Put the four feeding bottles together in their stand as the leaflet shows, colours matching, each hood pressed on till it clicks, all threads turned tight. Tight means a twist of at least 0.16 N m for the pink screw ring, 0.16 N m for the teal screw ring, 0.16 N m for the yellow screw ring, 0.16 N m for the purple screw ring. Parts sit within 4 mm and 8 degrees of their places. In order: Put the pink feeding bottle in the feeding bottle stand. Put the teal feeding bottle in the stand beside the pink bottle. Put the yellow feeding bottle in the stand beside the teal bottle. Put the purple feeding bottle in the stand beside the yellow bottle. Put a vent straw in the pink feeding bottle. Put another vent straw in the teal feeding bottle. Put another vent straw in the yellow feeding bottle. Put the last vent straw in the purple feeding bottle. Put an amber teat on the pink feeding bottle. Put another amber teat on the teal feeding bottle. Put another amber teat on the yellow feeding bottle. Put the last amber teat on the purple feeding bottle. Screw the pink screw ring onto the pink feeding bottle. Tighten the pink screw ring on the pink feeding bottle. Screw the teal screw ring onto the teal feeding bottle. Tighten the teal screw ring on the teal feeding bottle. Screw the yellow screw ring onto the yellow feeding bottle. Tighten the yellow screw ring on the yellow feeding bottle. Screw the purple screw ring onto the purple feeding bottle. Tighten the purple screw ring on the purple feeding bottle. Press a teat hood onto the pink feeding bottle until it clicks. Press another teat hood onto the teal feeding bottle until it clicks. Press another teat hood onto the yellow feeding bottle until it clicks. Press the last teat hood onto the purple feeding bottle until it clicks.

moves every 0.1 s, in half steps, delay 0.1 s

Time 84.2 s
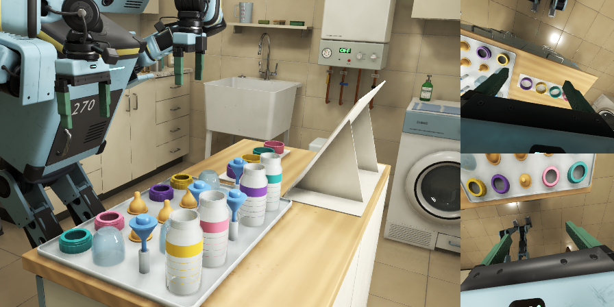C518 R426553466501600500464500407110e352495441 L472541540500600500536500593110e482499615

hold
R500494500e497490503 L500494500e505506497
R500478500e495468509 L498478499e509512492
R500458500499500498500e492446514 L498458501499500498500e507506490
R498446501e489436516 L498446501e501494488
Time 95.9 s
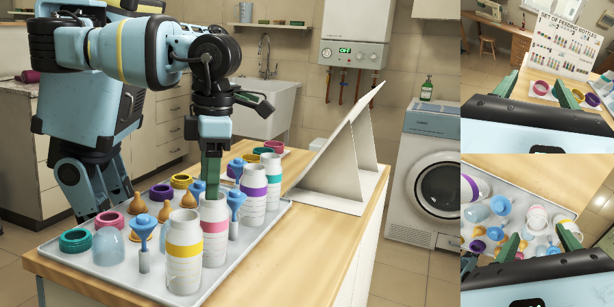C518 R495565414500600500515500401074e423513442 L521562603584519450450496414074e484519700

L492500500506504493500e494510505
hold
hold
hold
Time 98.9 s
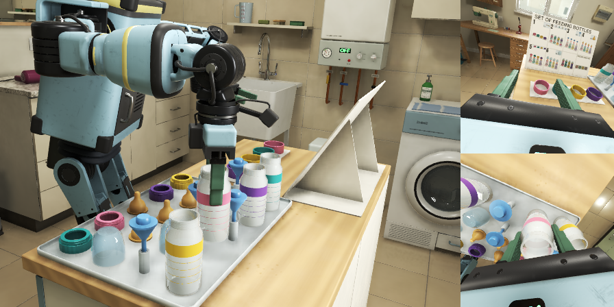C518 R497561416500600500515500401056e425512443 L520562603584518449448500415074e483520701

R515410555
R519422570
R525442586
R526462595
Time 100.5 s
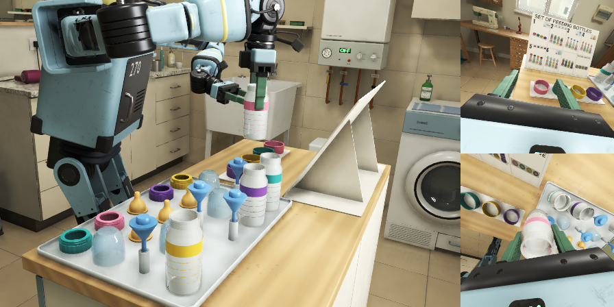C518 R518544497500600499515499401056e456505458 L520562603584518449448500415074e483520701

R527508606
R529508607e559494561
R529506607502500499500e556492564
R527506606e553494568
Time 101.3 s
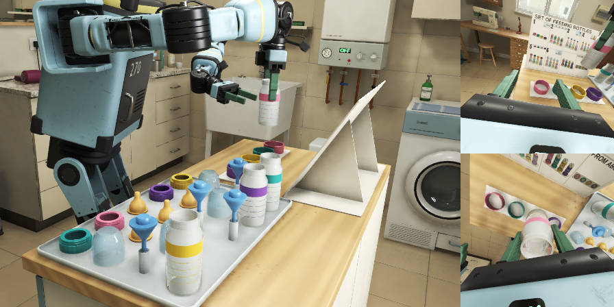C518 R530547543500600500515500401056e481505489 L520562603584518449448500415074e483520701

R528518604e533500593
R526526602
R524538597
R520556587
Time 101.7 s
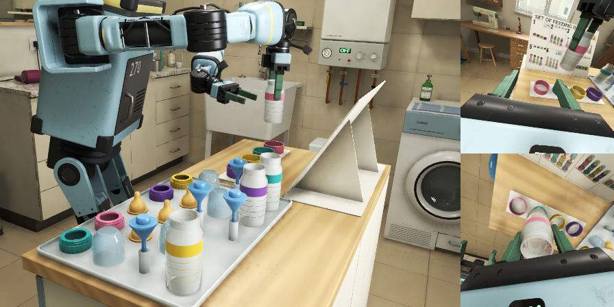C518 R536552566500600500515500401056e487507510 L520562603584518449448500415074e483520701

R516568565
R512572543
R506560521
R502538507
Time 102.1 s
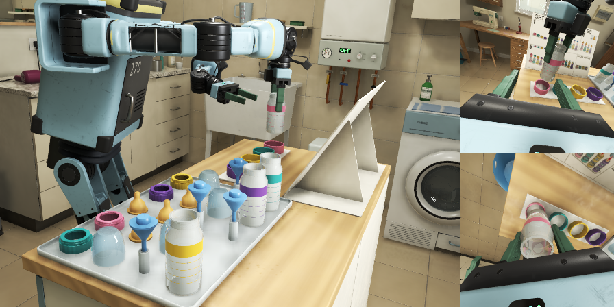C518 R540566579499600500515501401056e488514521 L520562603584518449448500415074e483520701

R500518500
hold
hold
hold
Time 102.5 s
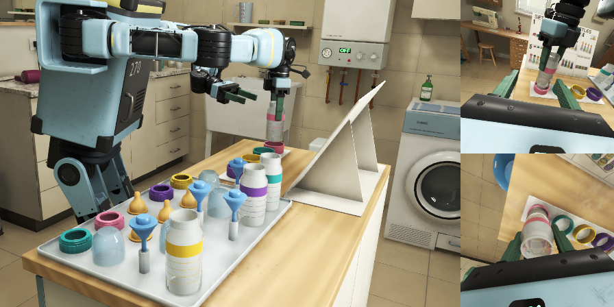C518 R540570579500600501515501401056e488516521 L520562603584518449448500415074e483520701

hold
R501510496
R504520495499500502500e501504502
R503524497e501506504
R500524500
R499524502
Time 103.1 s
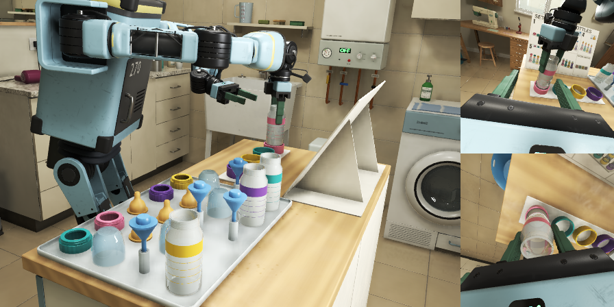C518 R540574578499600500515500401056e488517522 L520562603584518449448500415074e483520701

R498526499
R500522500
R500518500
R500510500
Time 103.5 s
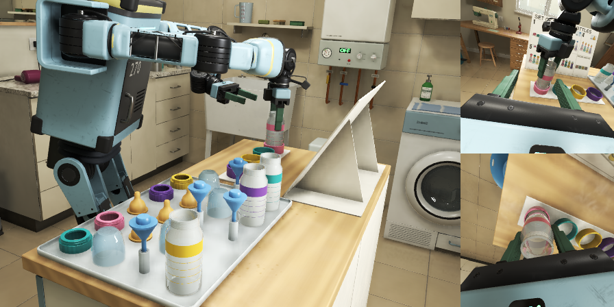C518 R540579578499600500515501401056e488520522 L520562603584518449448500415074e483520701

hold
hold
R500500500500500500516
hold
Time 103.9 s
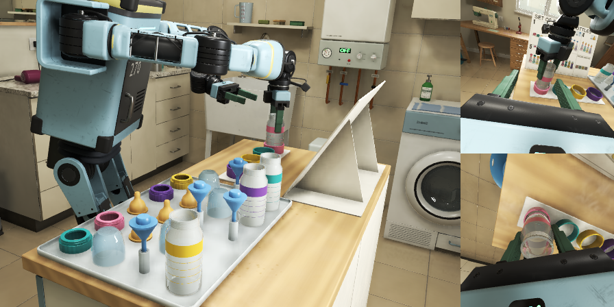C518 R540580578499600500515501401058e488520522 L520562603584518449448500415074e483520701

hold
hold
R500490500
R500472500
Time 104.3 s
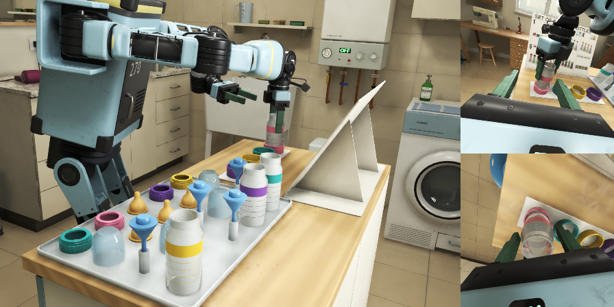C518 R540579578499600500515501401072e488520522 L520562603584518449448500415074e483520701

R501448496
R500428492
R496428470e499458468
R491442437e496464436
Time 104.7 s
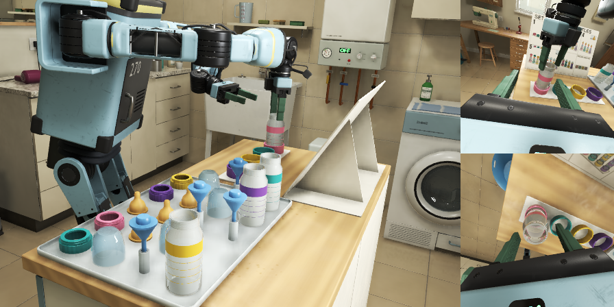C518 R540566576499600500515500401072e488513518 L520562603584517449448500415074e483520701

R491460410500500500503e490478414
R489478397e482490405
R487486394e476494405
R486494392e471498408
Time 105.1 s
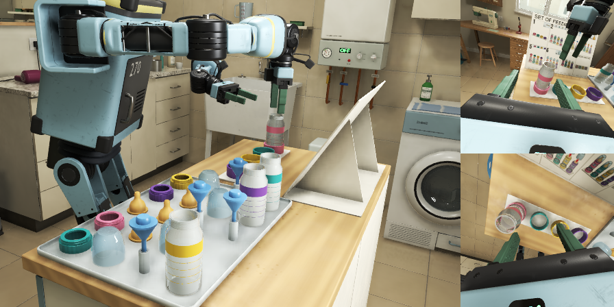C518 R537559554500600501515501401075e484510498 L520562603584517449448500415074e483520701

R486502392e467502413
R486502390e461502420
R486504390e457502425
R486502392e456502429
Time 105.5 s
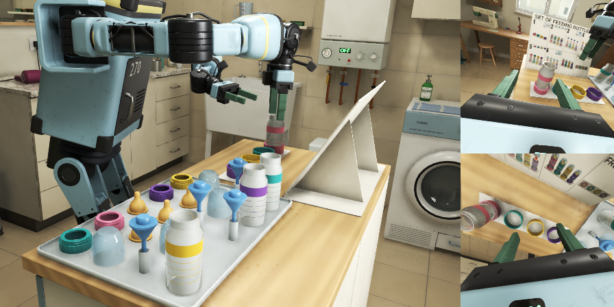C518 R534560531500600501515501401075e476510480 L520562603584517449448500415074e483520701

R484506391e455504433
R486502392e453502438
R486500392e452500444
R486504390e452502450
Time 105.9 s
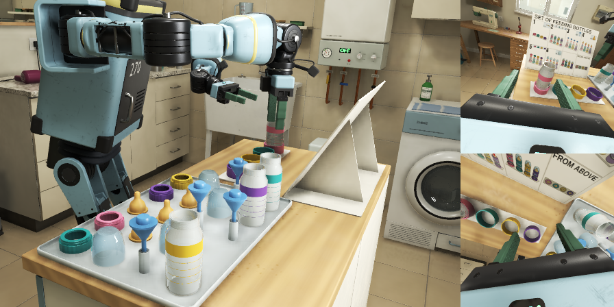C518 R531560507500600501515501401075e466511466 L520562603584518449448500415074e483520701

R486506390e453504455
R486506392e456504460
R487512396e460504465
R488512405498500499500
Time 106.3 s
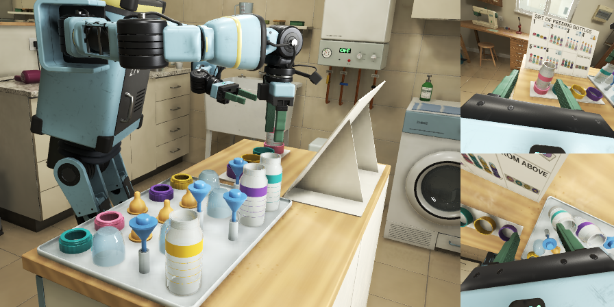C518 R528562484500600501515501401075e456511457 L520562603584518449448500415074e483520701

R491514424
R493516452
R497514476 L500500500
hold
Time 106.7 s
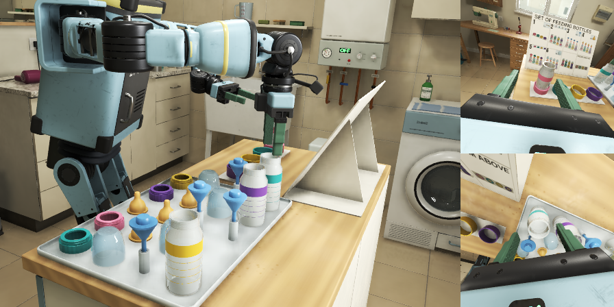C518 R526565472500600500515500401075e451513454 L520562603584518449448500415074e483520701

hold
hold
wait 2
R499518502
R498536501
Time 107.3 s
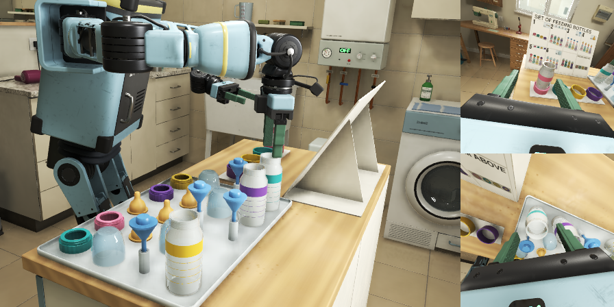C518 R527566472500600500515500401075e451513454 L520562603584518449448500415074e483520701

R498554499
R498560499
R498552501
R499534502
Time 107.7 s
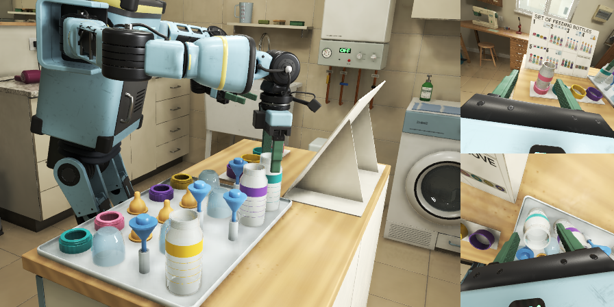C518 R526577472500600500515500401075e451518454 L520562603584518449448500415074e483520701

R499516502
hold
hold
R501500498500500500460
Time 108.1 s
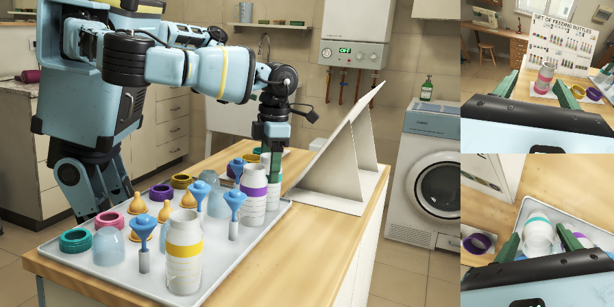C518 R526580473500600500515500401075e451519454 L520562603584518449448500415074e483520701

R500500500500500500460
R500500500500500500460
R500500500500500500490
R500500500500500500490
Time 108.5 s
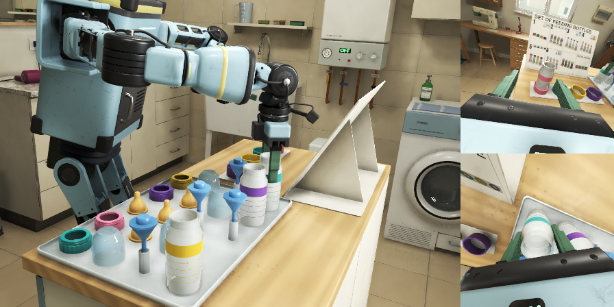C518 R526580472500600500515500401056e451519454 L520562603584518449448500415074e483520701

R500500500500500500490
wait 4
R499486502
R502470509
R504460537e511478505
R503460568
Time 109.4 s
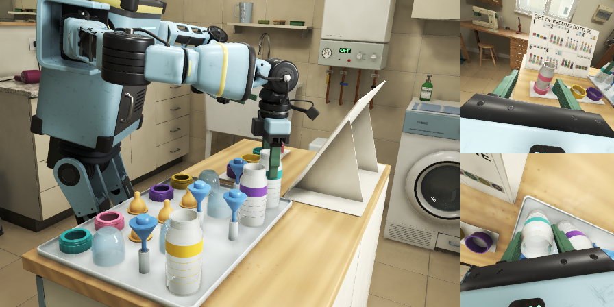C518 R526576474500600500514500401056e452517455 L520562603584518449448500415074e483520701

R503468588
R504476599
R506484602
R506488602e541494537
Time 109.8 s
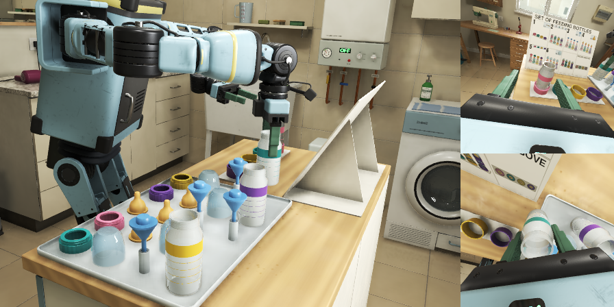C518 R527570493500600500515500401056e459515460 L520562603584518449448500415074e483520701

R506492602e543492540
R505492604e543494544
R503496603e544500548
R506492602e543498552
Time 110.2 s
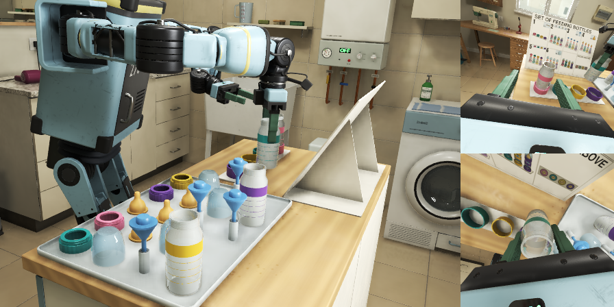C518 R528568516500600500515500401056e469514470 L520562603584518449448500415074e483520701

R506496602e543500559
R504496601e541500560
R505496604e539498566
R504500601e538500569
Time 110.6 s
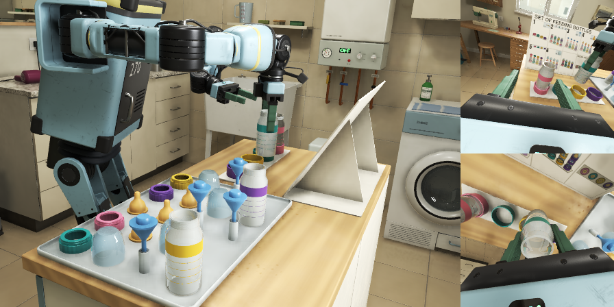C518 R529567538500600500515500401056e478514483 L520562603584518449448500415074e483520701

R504502593e531502565
R504506580e524504559
R503510555
R502512530
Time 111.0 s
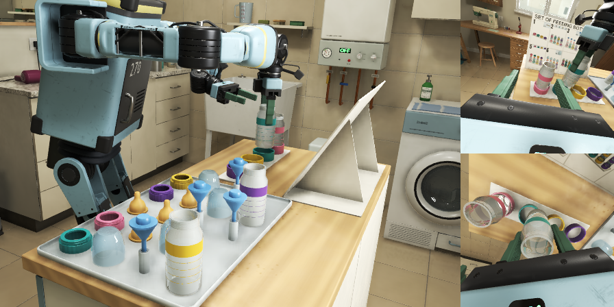C518 R530568557500600500515500401056e484514496 L520562603584518449448500415074e483520701

R499508510
R499502502
hold
hold
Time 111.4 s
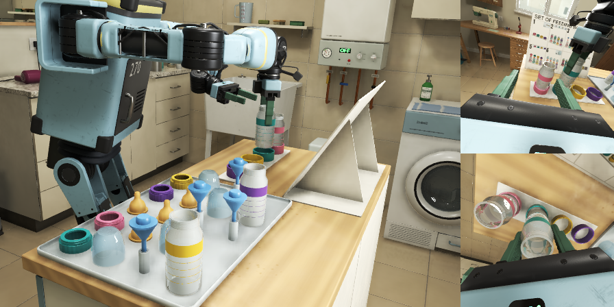C518 R530569559500600500515500401056e484515497 L520562603584518449448500415074e483520701

hold
R500512500502500501500
R500522500
R501526498
R500526500
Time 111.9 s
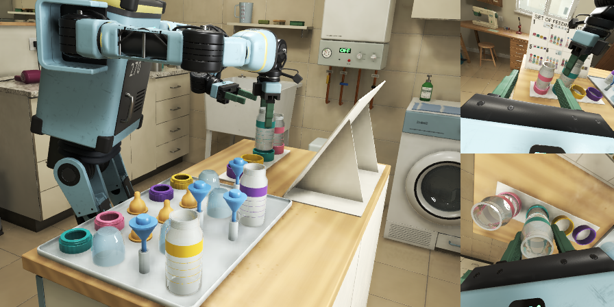C518 R530572559499600501515501401056e484517497 L520562603584518449448500415074e483520701

R500528500
R500526500
R500520500
R500518500
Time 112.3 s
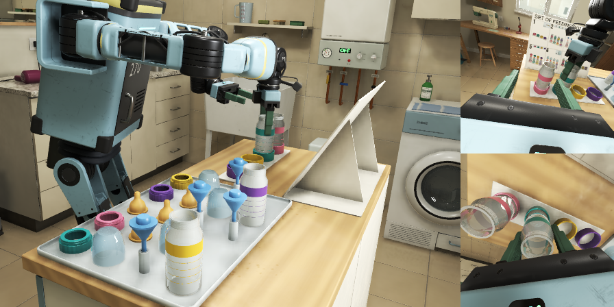C518 R530578559499600501515501401056e484520497 L520562603584518449448500415074e483520701

R500510500
hold
hold
R500502500500500500516
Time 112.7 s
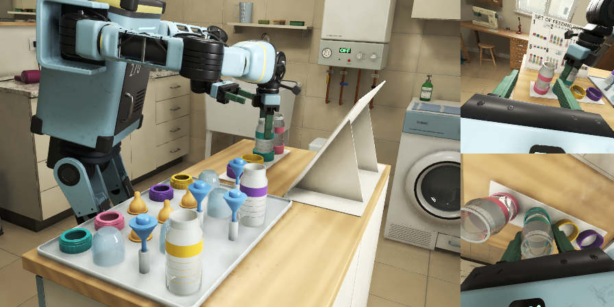C518 R530580559500600500515500401056e484521497 L520562603584518449448500415074e483520701

hold
hold
hold
R500488500
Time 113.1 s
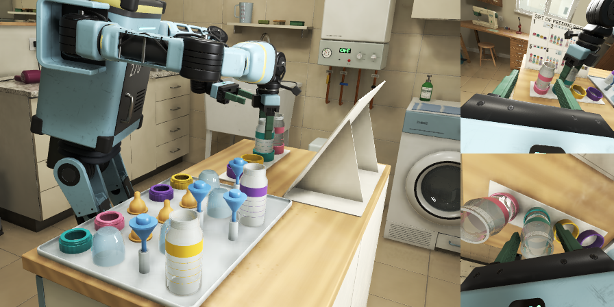C518 R530580559500600500515500401072e484521497 L520562603584518449448500415074e483520701

R500470500
R501448498e500468494
R498430491e499458489
R493432469500500500503
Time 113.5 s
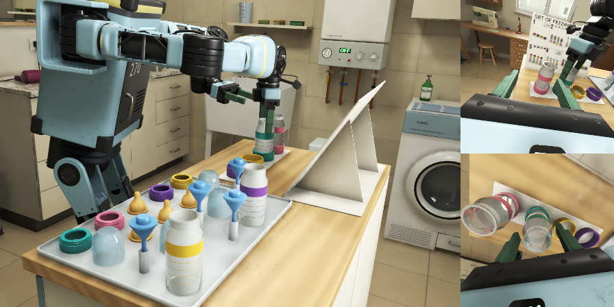C518 R530572558500600500515500401072e484515496 L520562603584518449448500415074e483520701

R484450435
R477472408
R473486394
R471496392e446496413
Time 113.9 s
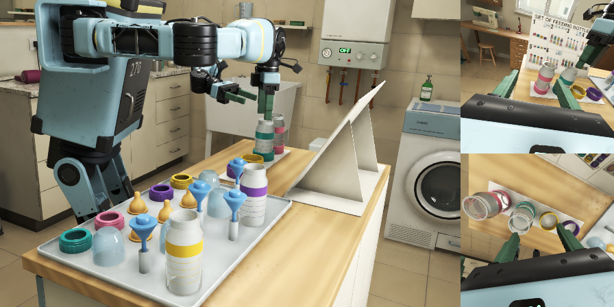C518 R526562543500600501515501401075e477512480 L520562603584518449448500415074e483520701

R471498392e443494419
R471498393e438498426
R469502391e435502431
R471500392e433500437
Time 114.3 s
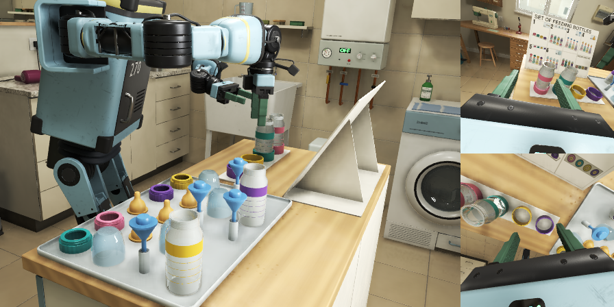C518 R520562520500600501515501401075e463512463 L520562603584518449448500415074e483520701

R471502392e433500443
R471498392
R471496392
R471500393
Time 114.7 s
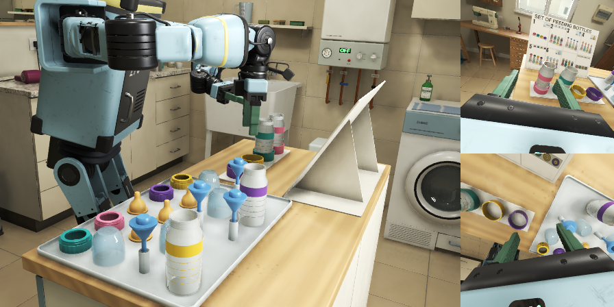C518 R513562496500600501515501401075e447512452 L520562603584518449448500415074e483520701

R471500392
R471500392498500501500
R471500392
R471498392
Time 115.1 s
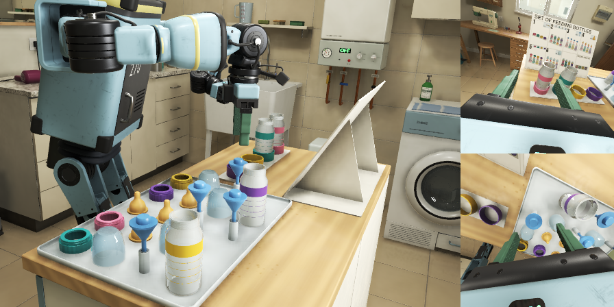C518 R506562470500600500515500401075e433513445 L520562603584518449448500415074e483520701

R471498392
R469500391e454494486
R469500393e457492490
R471498392
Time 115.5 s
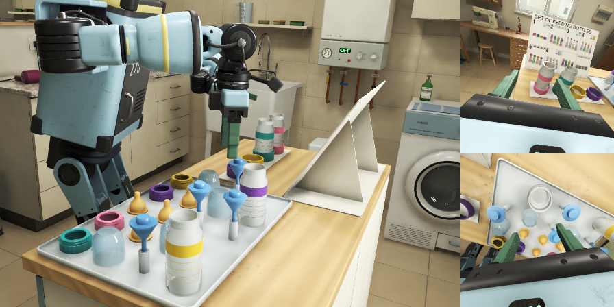C518 R500562449500600501515501401075e423512442 L520562603584518449448500415074e483520701

R471498392
R471500393
R471500393
R471500392
